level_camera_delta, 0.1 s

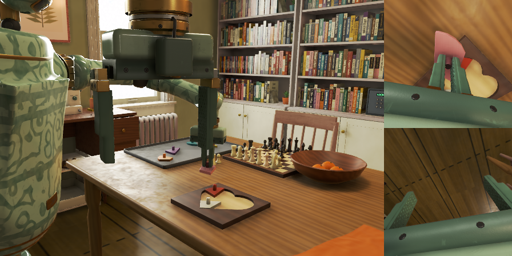R -35 92 362, 0 100 -1, 86 1 51, 110. L 54 330 1053, -1 100 0, 95 0 -31, 10. Base. Camera 420, 0 20 98, 100 -1 0

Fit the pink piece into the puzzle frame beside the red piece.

R500500500 L522502466500518499490 B500500500
